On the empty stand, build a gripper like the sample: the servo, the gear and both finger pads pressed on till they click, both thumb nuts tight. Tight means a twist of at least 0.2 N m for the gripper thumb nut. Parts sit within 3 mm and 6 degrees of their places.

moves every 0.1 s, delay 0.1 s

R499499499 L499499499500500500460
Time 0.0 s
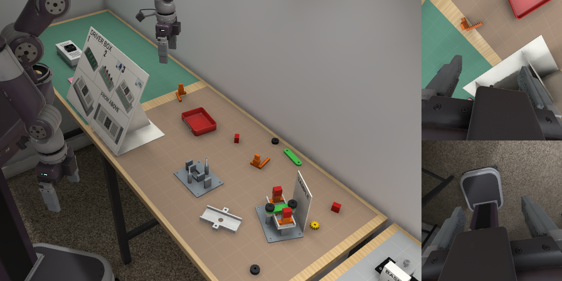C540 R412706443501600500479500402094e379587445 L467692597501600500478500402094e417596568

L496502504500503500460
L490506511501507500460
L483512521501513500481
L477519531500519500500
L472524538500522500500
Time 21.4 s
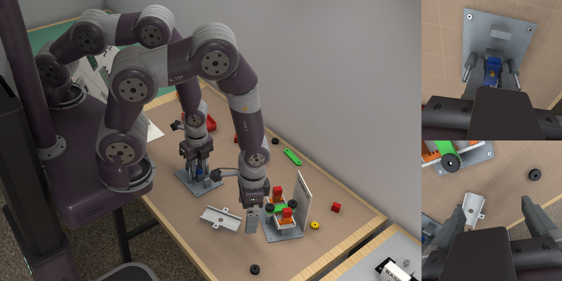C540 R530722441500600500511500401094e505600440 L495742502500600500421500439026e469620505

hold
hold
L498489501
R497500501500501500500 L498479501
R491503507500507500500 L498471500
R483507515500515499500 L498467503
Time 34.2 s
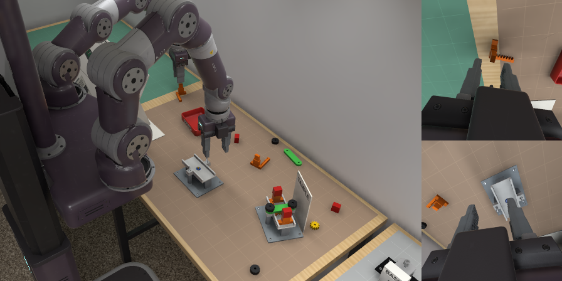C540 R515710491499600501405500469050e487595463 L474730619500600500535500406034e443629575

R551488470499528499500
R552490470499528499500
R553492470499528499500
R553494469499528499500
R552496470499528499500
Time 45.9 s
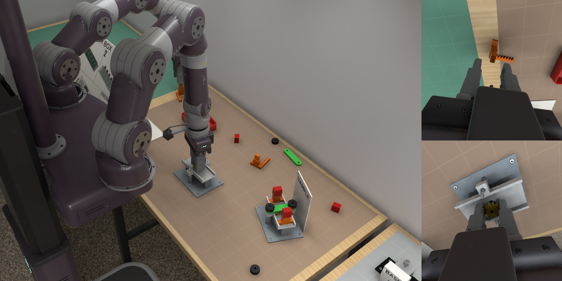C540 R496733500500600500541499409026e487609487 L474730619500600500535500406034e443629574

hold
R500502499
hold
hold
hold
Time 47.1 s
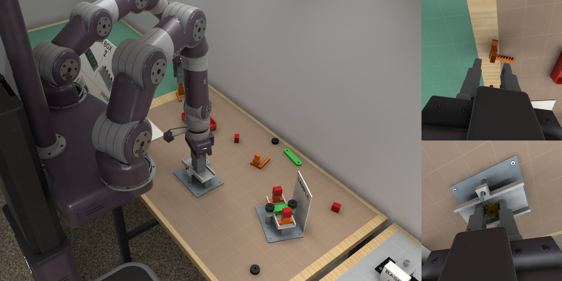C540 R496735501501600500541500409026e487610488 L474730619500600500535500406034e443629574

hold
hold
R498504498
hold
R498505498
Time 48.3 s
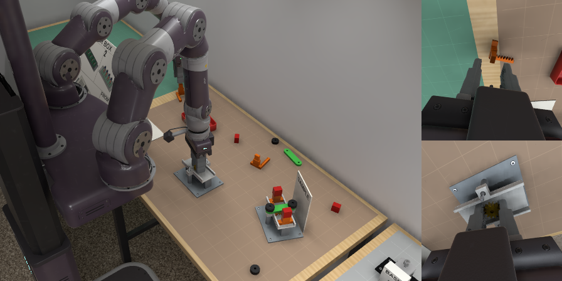C540 R496735501501600500541500409026e487610488 L474730619500600500535500406034e443629574

hold
hold
R498499498499500500514
R498499498499500500506
hold
hold
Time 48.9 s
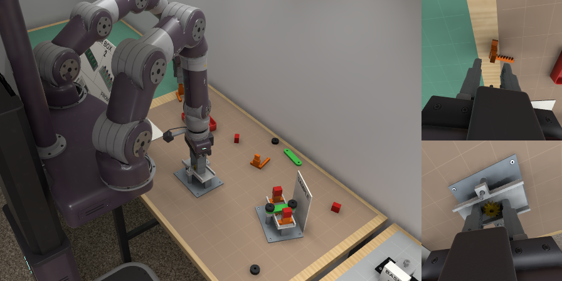C540 R496735500501600499541499409032e487610488 L474730619500600500535500406034e443629574

hold
hold
R500499499
hold
hold
R500489499501500501500
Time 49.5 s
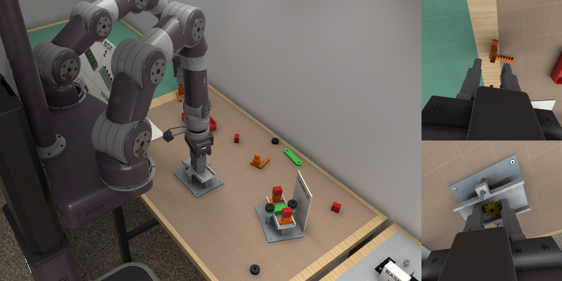C540 R496735501501600499541499409032e487610488 L474730619500600500535500406034e443629574

R501479498502500501500
R507473490
R516472479500500500503
R526479466
R534489457
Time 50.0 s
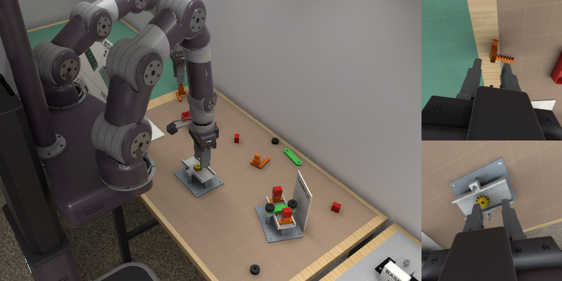C540 R502722493500600501541501409035e489599476 L474730619500600500535500406034e443629574

R538496453
R538498452
R537499452
R537500452
R537500453
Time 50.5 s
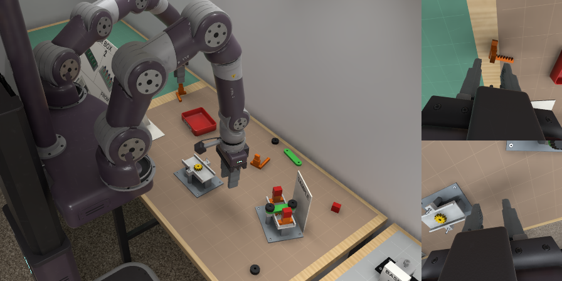C540 R523721468499600501541501409035e503598458 L474730619500600500535500406034e443629574

R535501455
R530501461
R524502469
R516501478
R510500486
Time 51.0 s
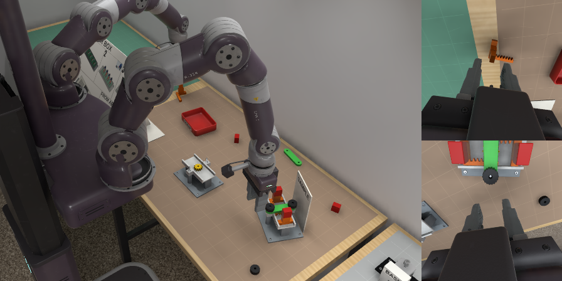C540 R538722450500600501541501409035e510601445 L474730619500600500535500406034e443629574

R505500493
R501500497500500500500
hold
R499499499
hold
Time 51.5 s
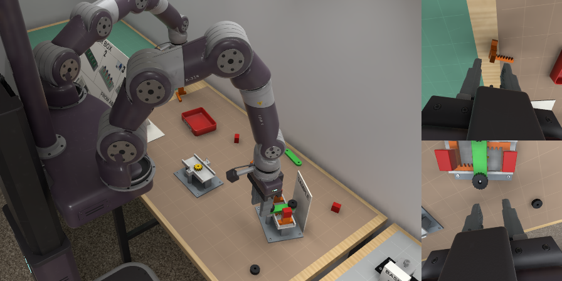C540 R539722448500600501541501409035e511602444 L474730619500600500535500406034e443629574

hold
R499499500
hold
R499499500
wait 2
L502503500500501500490
L504508500500503499500
L503516500
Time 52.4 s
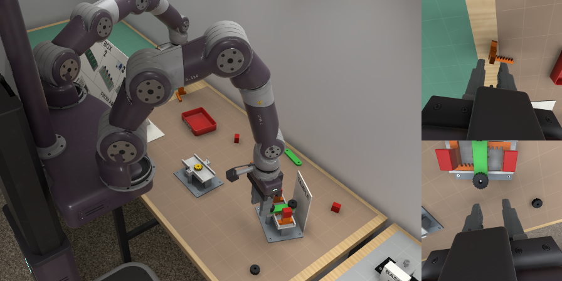C540 R539722449500600501541501409035e511602444 L475732619500600500533500406024e443631575

L500521499
L499523499
L499520499
L499515500
L499511499
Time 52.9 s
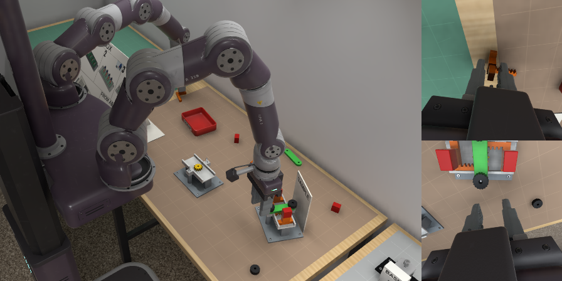C540 R539722449500600501541501409035e511601444 L476743619500600500532500405024e444640576

hold
hold
L500499500
L500499500500500500476
hold
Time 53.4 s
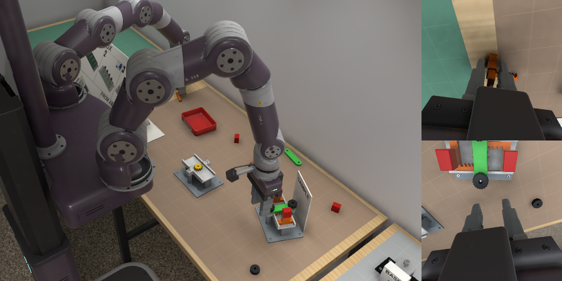C540 R539722449500600501541501409035e511602444 L476744619501600500533500405022e444641576

L499499499
hold
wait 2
L499487499
L499473498500500501500
L500457493
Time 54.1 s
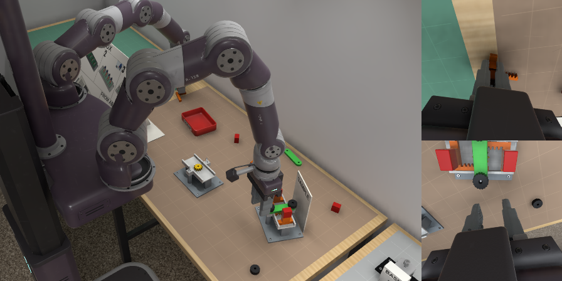C540 R539722449500600500541501409035e511601444 L476741619501600500533500405011e444636575

L500447485500499500500
L502444475500498500500
L503448465499497501500
L504455457499496501500
L505463450499496501500
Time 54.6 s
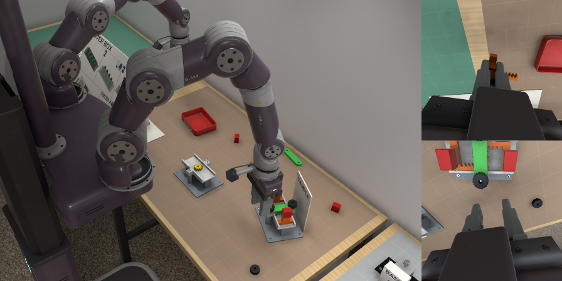C540 R539722448500600500541501409035e511602444 L477714607500600501536501407011e443610563

L506471445499496500500
L506477442499495500500
L506484440499495500500
L507489439498495500500
L507493439498495500500
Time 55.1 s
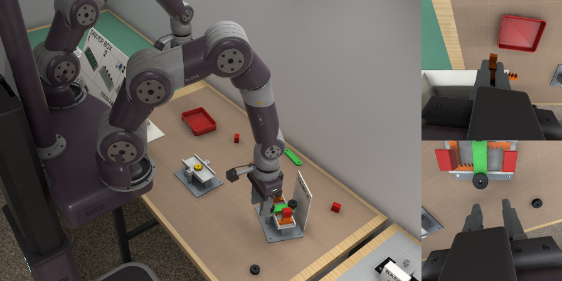C540 R539722448500600501541501409035e511602444 L481702577500600502544501410011e442594544

L506497438499495500500
L507501438499495500500
L507505438499495500500
L506509438499495500500
L506512439499495499500
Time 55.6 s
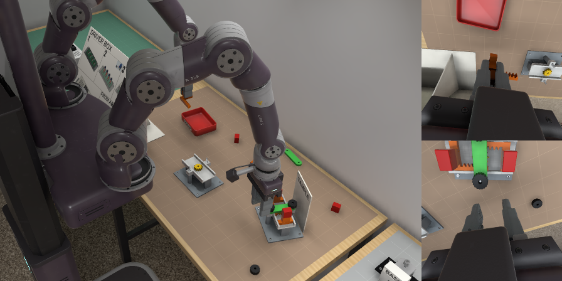C540 R539722448500600501541501409035e511602445 L486702544500600502552502415011e446591527

L506516441498495499500
L506521443498495500500
L505528448499496500500
L505534454499497499500
L503536469499498499500
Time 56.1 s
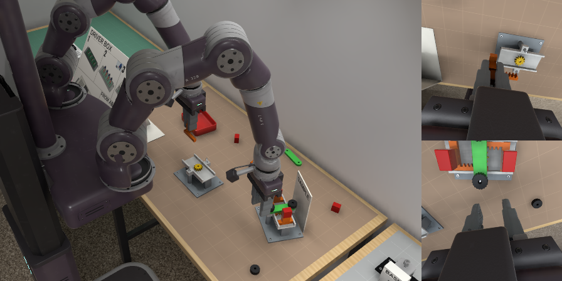C540 R539722448500600501541501409035e511602445 L490714514499600501559502419011e455599512

L500534484
R498499501 L499526494499499499500
L499518499
L499509500
hold
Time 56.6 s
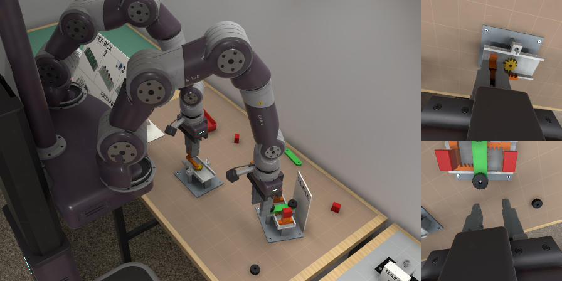C540 R539722449500600501541501409035e511602445 L491729508499600500561501421011e462608509

hold
hold
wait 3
L498499501
hold
L498499501
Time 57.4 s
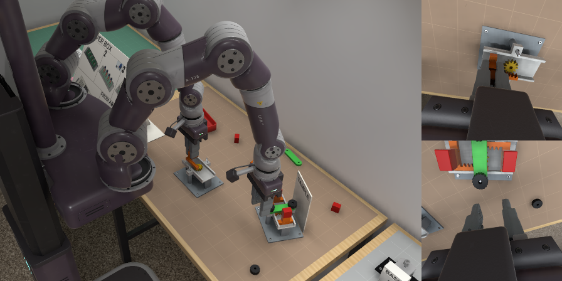C540 R539722448500600501541501409035e511602445 L491729508500600501561501421011e462608509

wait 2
L497500500500501499500
L496500499
L496500499499500499500
L498501500
L499502501
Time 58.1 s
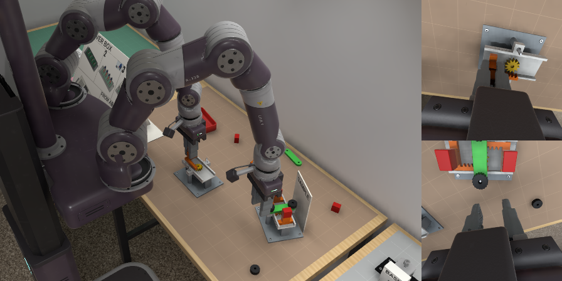C540 R539722448500600501541501409035e511602445 L490729508501600500560499420011e461608509

L499503500
L499503500
L499503500
hold
hold
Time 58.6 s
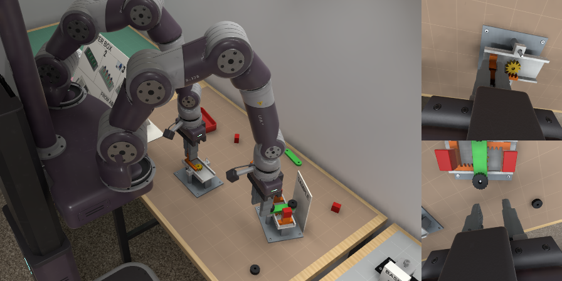C540 R539722448500600501541501409035e511602445 L490731508501600500560499420011e462610509

hold
L499502500
L499504500
L499504500
L499503500
hold
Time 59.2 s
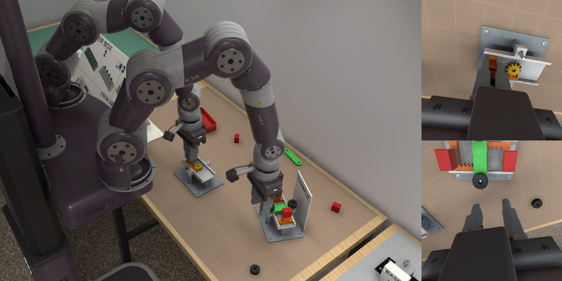C540 R539722448500600501541501409035e511602445 L490733508501600500560499420011e463611509

hold
L499501501500500500514
L499501501500500500510
L499501500
hold
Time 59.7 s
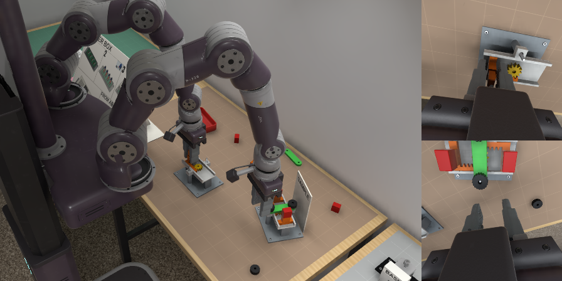C540 R539722448500600501541501409035e511602445 L490733508500600500560499420021e463611509

L498499500
hold
hold
R500499512500505499500 L499490500
R501499525499512499500 L499479501501500500500
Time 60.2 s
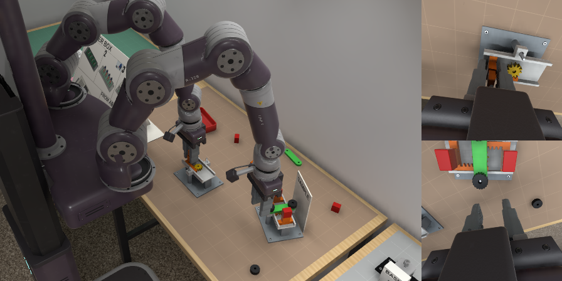C540 R539722450500600501538501408035e511602446 L490732508501600500560499420021e463610509

R502499541499519499500 L498469501
R502499554500524500500 L496463504500500500517
R503500561500526500500 L491460517500498500500
R503501562500527500500 L486462532500495501500
R503502562501527500500 L482469544500494501500
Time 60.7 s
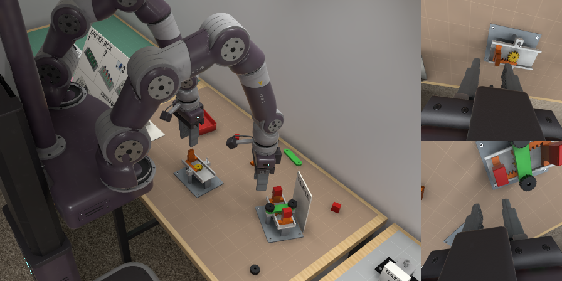C540 R541723478500600498496498400035e510605464 L487713515501600500563499422038e451595514

R503502562501527499500 L479477550500493501500
R503504561501527499500 L478483552501493501500
R503505558501526499500 L477485553501493501500
R502507549502521500500 L477488553501492501500
R501508538502517500500 L477490554501492501500
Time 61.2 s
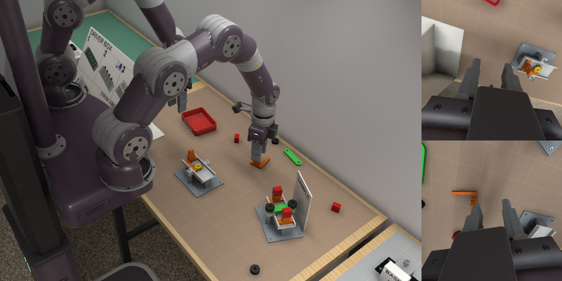C540 R543726509500600499451499413035e508616481 L476704543501600500573499431038e439588528

R501509525501511499500 L477492554501492501500
R501508514501506499500 L477493554501492501500
R500504505 L477494554501492500500
R500500501501501500500 L477495554501493500500
L477497553501493501500
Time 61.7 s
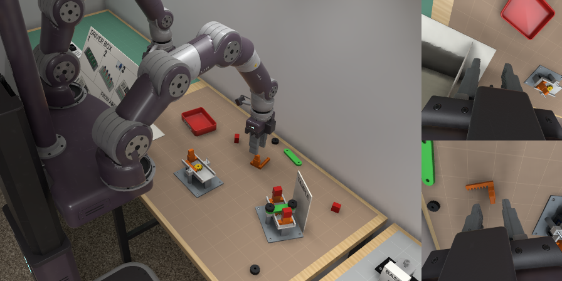C540 R543729517500600499441500419035e508621485 L464700572501600499582498442038e431588543

L479498550501493501500
L482500543501494501500
L485501534502495501500
L489502523502497501500
L493503514501498500500
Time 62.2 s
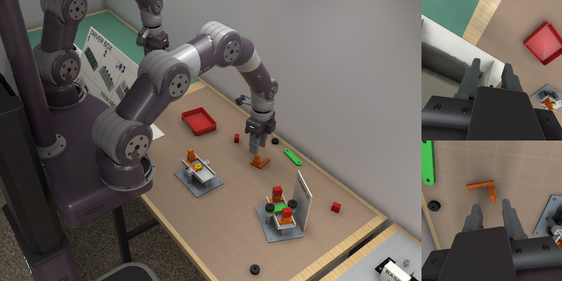C540 R543729517500600500441500419035e508621485 L455700593500600500587500450038e427592553

hold
L499500501
hold
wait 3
R500499498 L500499498
hold
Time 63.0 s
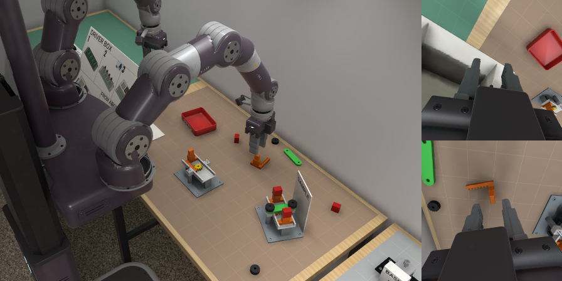C540 R543729517500600500441500419035e508621485 L454701595501600500587500451038e427592555

L500499498
hold
hold
R500506498500501500489
R500514497501502500500
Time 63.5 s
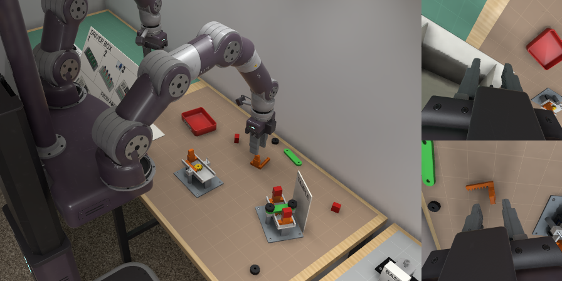C540 R543730516500600499441500420024e508622485 L455701594501600500587500451038e427592554

R500519497
R500520498
R499520498
R500518499
R500513499
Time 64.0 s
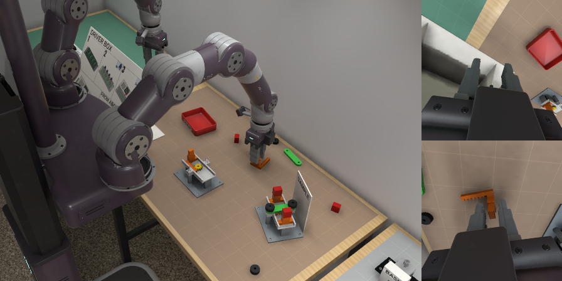C540 R544741516500600500440500420024e511630487 L455701594501600500587500451038e427592554

R499509499
R499504499
hold
hold
R500499499500500500476
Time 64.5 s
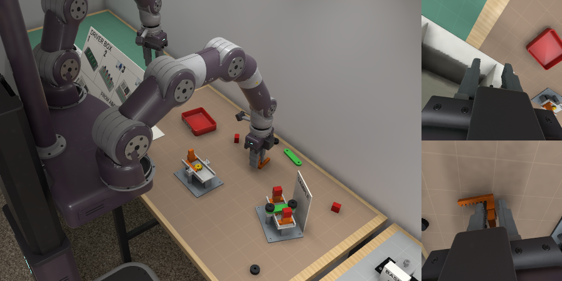C540 R544743516500600500440500420024e511632487 L455701594501600500587500451038e427592554

hold
hold
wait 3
R497490498500498500500
R493479495500494500500
R480471488500483500500
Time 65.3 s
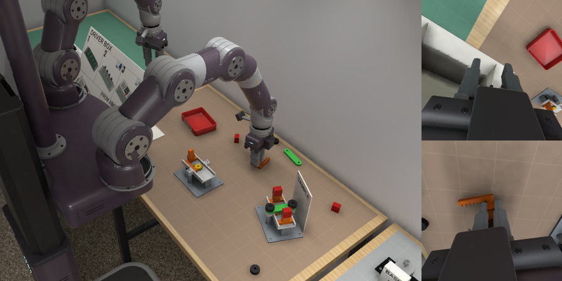C540 R543741515500600500442500419011e510627486 L455701594500600500587500451038e427592554

R466468481500471500500
R458469476500463500500
R455471473499460501500
R454475472499459501500
R454479472499458501500
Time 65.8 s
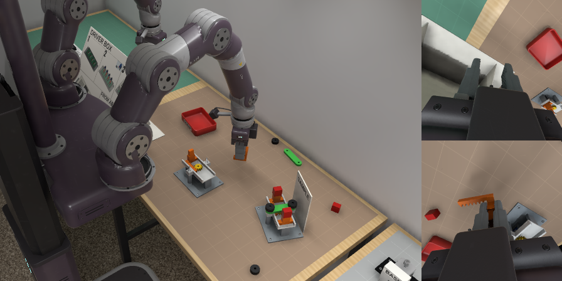C540 R524725504502600501498501400011e497605479 L454701594500600500587500451038e427593555

R454485472499458501500
R456493474499461501500e482482495 Le500501500
R468507481499472501500
R482518489499484501500
R492520495500493501500
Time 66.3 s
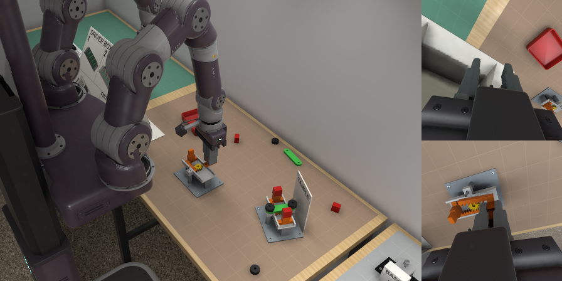C540 R503723492501600500558500419011e491600478 L454701594501600500587500451038e427593555

R498514498
R499506498
R499501498
hold
hold
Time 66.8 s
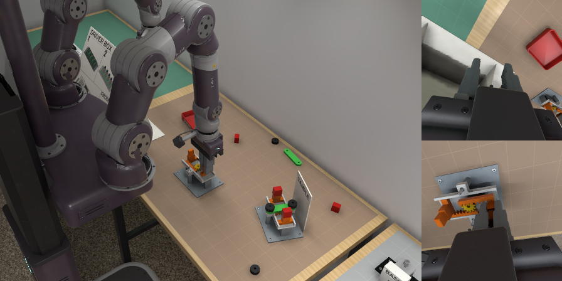C540 R502728491500600501561500421011e492603479 L455701594501600500587500451038e427593554

hold
R499500502499500500500
R498501503
R499501502
hold
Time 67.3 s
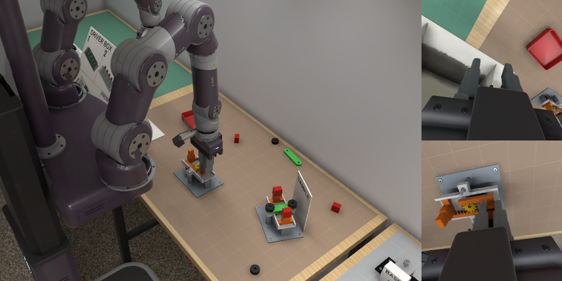C540 R502729493500600500561500421011e492604481 L455701594500600500587500451038e427593554

R500501499
R499503499
R499504499
R500503499
R500502499
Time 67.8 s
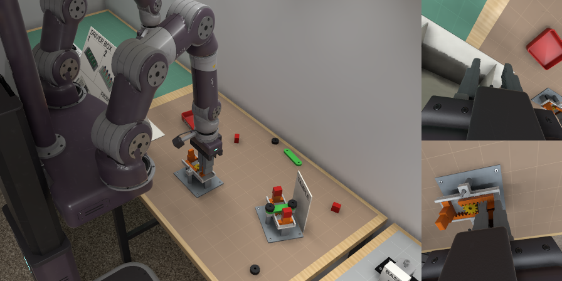C540 R502730493500600500561500421011e492605481 L455701594501600500587500451038e427593554

hold
hold
hold
R499502499
R499504499
R500504499
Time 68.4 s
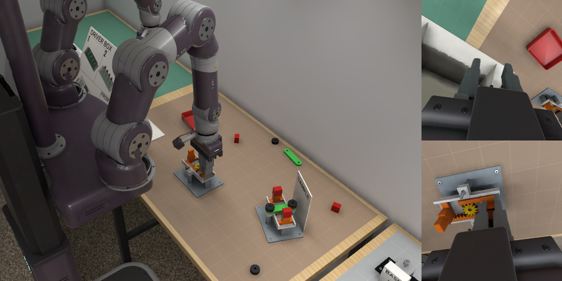C540 R502732493500600500561500421011e493607482 L455701594501600500587500451038e427593554

R500502499
R500501499
hold
hold
R499501499500500500515
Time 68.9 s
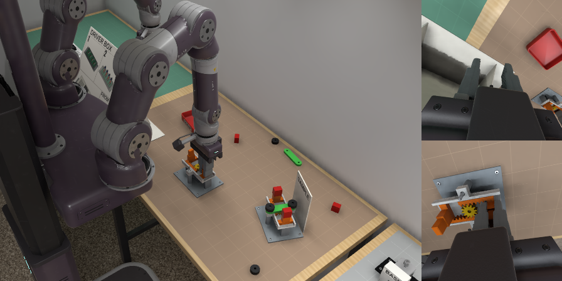C540 R502732493500600500561500421011e493607482 L454701594501600500587500451038e427593554

R499501499500500500510
hold
hold
hold
hold
R500488499
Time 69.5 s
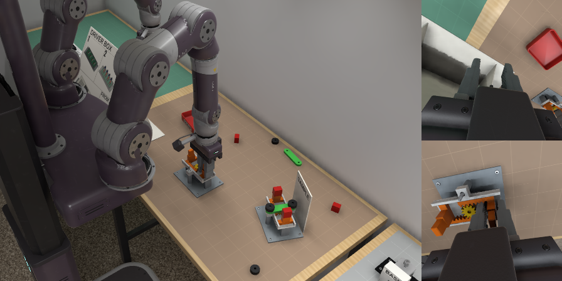C540 R502733493500600500561500421021e493607482 L455701594501600500587500451038e427593554

R503478501500502500500
R515475508500515500500
R529479516500529500533
R539492522500538500500
R541507523499541500500
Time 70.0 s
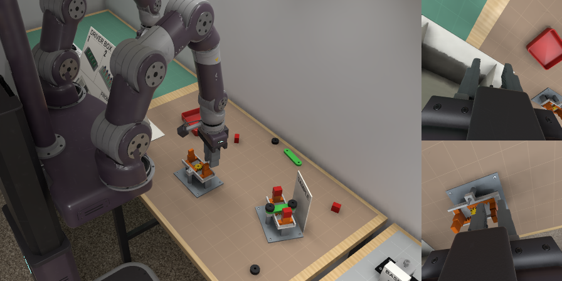C540 R511723498500600500535500406042e494602479 L454701594501600500587500451038e427593554

R534517519500535500500
R524521514500525499500
R513519507501514499500
R505514502501506499500
R501507500
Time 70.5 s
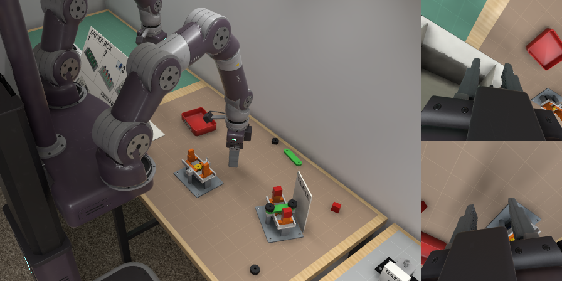C540 R524732506499600499488499401054e502613484 L455701594501600500587500451038e427593554

hold
R499500499
hold
B501499500
B509496500
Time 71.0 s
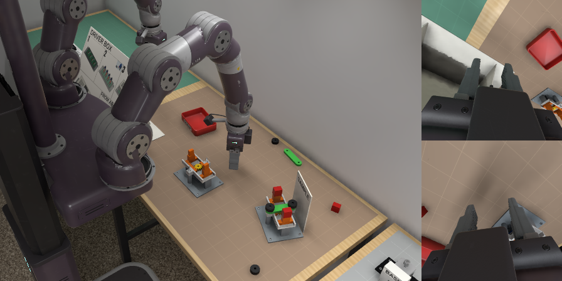C540 R525733506500600500487500401054e502614484 L455701594501600500587500451038e428593554

B522489500
B534483500
B541480500
B540480500
B531484500
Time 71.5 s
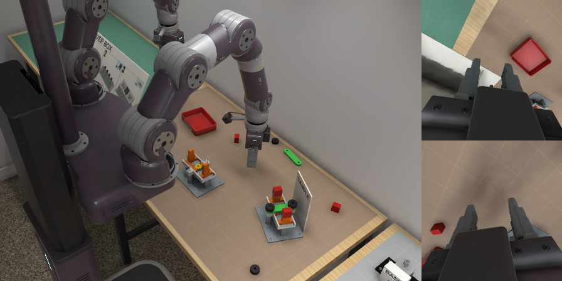C540 R545734510500600500487500401054e521614488 L475701598500600500587500451038e446593558

B516492500
hold
hold
hold
hold
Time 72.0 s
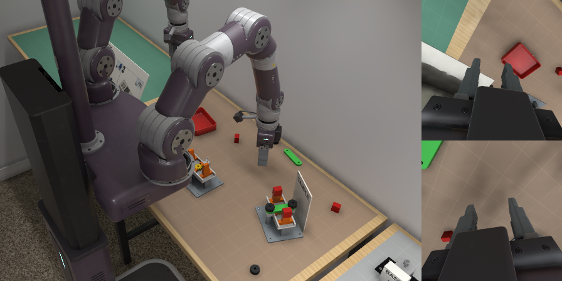C540 R547732510501600500488500401054e525614488 L476700598501600501587499451038e450592559

hold
hold
hold
R497498498
hold
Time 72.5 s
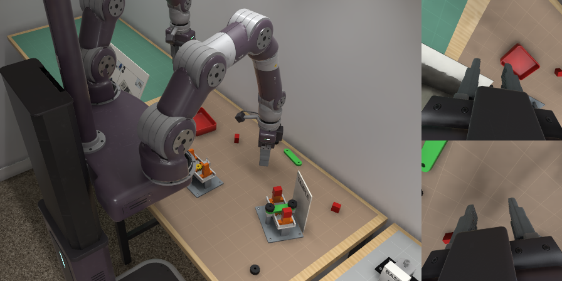C540 R548733511500600500487500401054e525614488 L478701599501600500587500451038e451592559

hold
R508499503500507500500
R517499508500516500500
R529500515500528500500
R540502521500540500500
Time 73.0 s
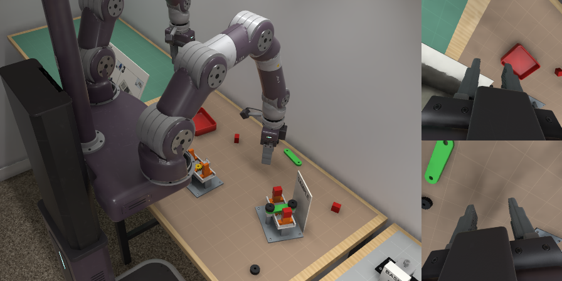C540 R555733514500600500465500407054e528617489 L478701599501600500587500451038e451593559

R541506522500541499500
R535509518500534499500
R523511512501523499500
R512511506501512499500
R504507501501505499500
